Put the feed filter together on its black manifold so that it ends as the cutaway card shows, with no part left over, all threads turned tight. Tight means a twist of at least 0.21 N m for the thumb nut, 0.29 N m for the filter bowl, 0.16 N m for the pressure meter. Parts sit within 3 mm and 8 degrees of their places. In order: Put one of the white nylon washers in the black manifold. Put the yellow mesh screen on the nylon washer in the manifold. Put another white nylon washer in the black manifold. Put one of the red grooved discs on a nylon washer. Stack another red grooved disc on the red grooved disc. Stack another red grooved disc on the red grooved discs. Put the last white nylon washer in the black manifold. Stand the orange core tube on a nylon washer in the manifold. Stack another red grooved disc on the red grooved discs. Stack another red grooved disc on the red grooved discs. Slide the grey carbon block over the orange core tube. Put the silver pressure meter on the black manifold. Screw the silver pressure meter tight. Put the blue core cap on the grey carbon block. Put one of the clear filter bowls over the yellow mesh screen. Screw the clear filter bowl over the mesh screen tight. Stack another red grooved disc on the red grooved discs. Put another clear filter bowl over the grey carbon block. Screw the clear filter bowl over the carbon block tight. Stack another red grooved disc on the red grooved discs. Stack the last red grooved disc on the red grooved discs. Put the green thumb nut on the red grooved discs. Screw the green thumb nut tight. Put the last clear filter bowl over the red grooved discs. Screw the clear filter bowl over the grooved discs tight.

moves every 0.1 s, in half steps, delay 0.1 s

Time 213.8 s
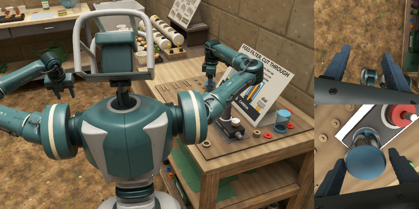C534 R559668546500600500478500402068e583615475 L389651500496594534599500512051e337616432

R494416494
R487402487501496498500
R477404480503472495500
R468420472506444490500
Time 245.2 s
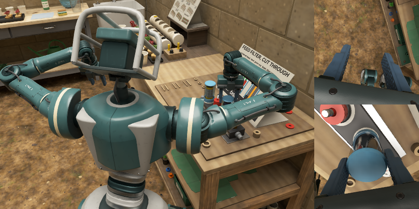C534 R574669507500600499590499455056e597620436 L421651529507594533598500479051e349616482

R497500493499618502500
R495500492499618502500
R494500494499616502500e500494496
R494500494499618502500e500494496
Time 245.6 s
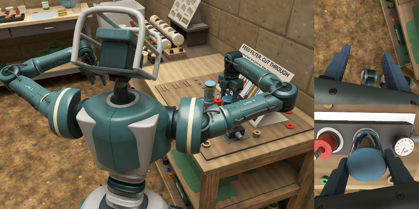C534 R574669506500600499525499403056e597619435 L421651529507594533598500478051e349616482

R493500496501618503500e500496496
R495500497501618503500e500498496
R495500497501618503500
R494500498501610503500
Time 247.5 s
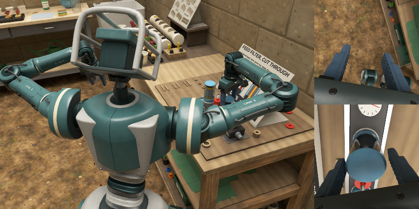C534 R573669506499600500421499439066e597619434 L421651529507594533598500479051e349616482

R497500501502416501500
R497500498500392500500
R499500497498384499500
R500500500500382500500e499496502
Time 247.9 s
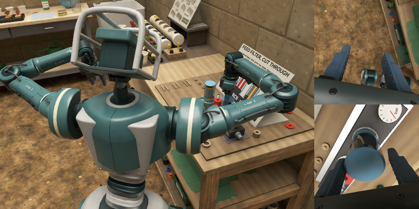C534 R573669506498600499479499402066e597620435 L421651529507594533598500479051e349616482

R500500500500384500500
R500500500500384500500
R500500500500384500500
R500500500500386500500
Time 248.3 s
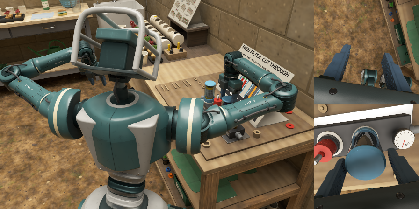C534 R573669506499600498559499419066e597620435 L421651529507594533598500479051e349616482

R500500500500384500500
R500500500500384500500e500500500
R502500501502382501500
R500500500502382501500
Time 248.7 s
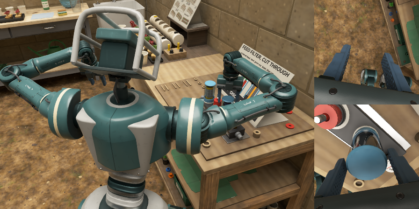C534 R573669506500600498600499490066e597621436 L421651529507594533598500479051e349616482

R501500498501384498500
R500500500501384498500e500500500
R502500501500384500500
R502500501500384500500
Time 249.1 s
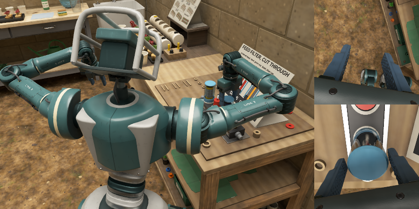C534 R573669506502600500574499567066e597621435 L421651529507594533598500479051e349616482

R500502500500384500500
R499500502500384500500e500496496
R500500500500382500500
R500498500500382500500
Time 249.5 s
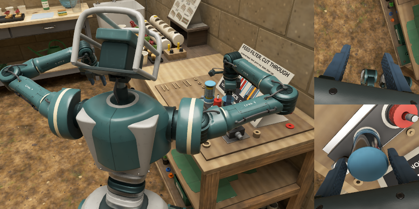C534 R573669506501600501499499600066e597621434 L421652529507594533598500479051e349616482

R500500500500382500500
R500500500500384500500
R500500500501386498500
R500500500501384498500e500498500
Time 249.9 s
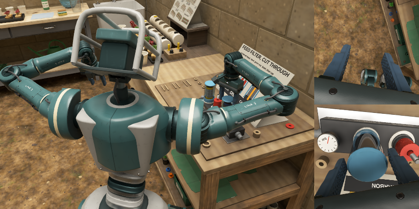C534 R573669506500600502425499566066e598623434 L421651529507594533598500479051e349616482

R500500500500386500500
R500500500500422500500
R500502500500464500500
hold
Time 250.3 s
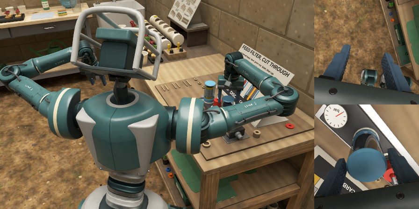C534 R573669506499600502401499515066e598623434 L421651529507594533598500479051e349616482

hold
R498500499500502500483
hold
R500500500
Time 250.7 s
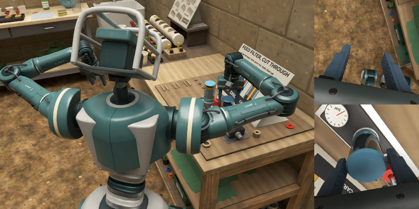C534 R573669506499600502401499515056e598623434 L421651529507594533598500479051e349616482

hold
hold
R499498502500500500492
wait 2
R499500502500546500500
R499500502500592500500
R500500500500614500500e499494502
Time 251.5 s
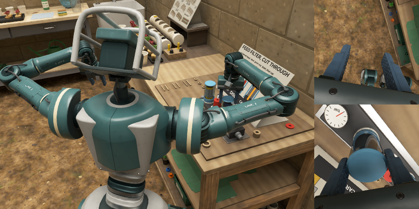C534 R573669506500600502411499545056e598623434 L421651529507594533598500479051e349616482

R500500500500616500500
R500500500499618502500
R501500498499618502500
R501500498499618502500e499496502
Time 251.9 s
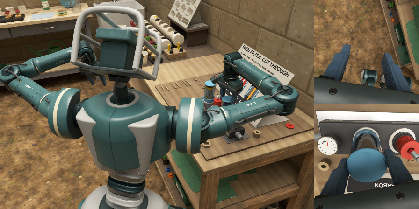C534 R573670506501600501464499593056e598622435 L421651529507594533598500479051e349616482

R501500498500616500500
R502500497500616500500
R502500497500616500500e499496502
R502500497500616500500
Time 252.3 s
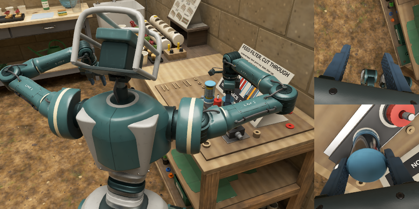C534 R573670507502600500555499584056e597622436 L421652529507594533598500479051e349616482

R502500494500618500500
R502500494500616500500e500494496
R500500493500616500500
R500500493500616500500
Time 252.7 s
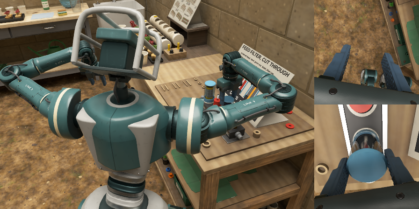C534 R573670507501600499599499514056e597621436 L421652529507594533598500479051e349616482

R498500492500616500500
R498500492499618502500
R497500493499618502500e500494496
R495500492499616502500
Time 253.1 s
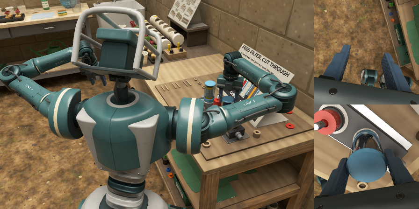C534 R574670507500600498583499444056e597620436 L421652529507594533598500479051e349616482

R494500494499616502500
R494500494499616502500
R494500494501616503500e502496494
R493500496501616503500e502496494
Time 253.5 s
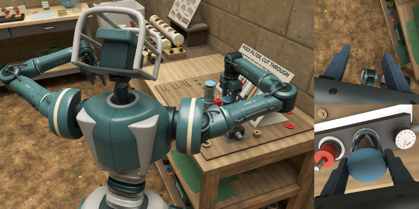C534 R574670506499600499513499401056e597620435 L421651529507594533598500478051e349616482

R493500496501616503500e500496496
R494500498501616503500e500498496
R494500498502608501500
R494500498502570501500
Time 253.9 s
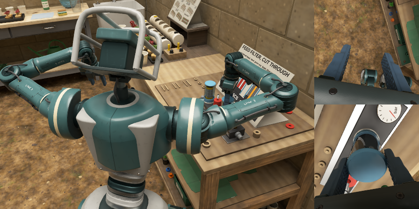C534 R574670506499600500429499430056e597619434 L421651529507594533598500479051e349616482

hold
R496500500502504501500
hold
R500500500500500500500
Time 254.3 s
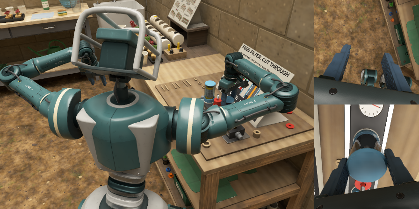C534 R574670506499600500421499439056e597619434 L421651529507594533598500479051e349616482

hold
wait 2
R498500499500498500510
hold
hold
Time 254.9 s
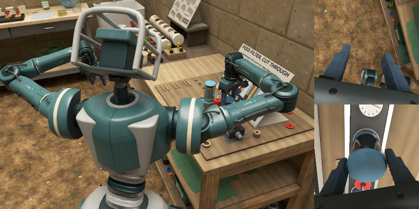C534 R573670506499600500421499439066e597619434 L421651529507594533598500479051e349616482

hold
R502500501500498500500
R499500502502462501500
R496500500502416501500
